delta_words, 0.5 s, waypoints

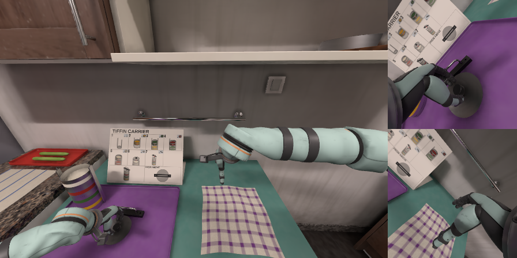R 91 332 353, 0 100 0, 4 0 100, 81, tips 13 -10 103, 18 89 104, 3 90 105. L -300 541 285, 1 100 -1, -8 -1 -100, 34, tips 13 -17 105, 18 -63 105, 4 -64 105. Base. Camera 578, 0 43 90, 100 1 0

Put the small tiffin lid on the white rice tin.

R right 0 L down 9 tipaway 0 close 8t500495500i500506500m500505500 B500500500
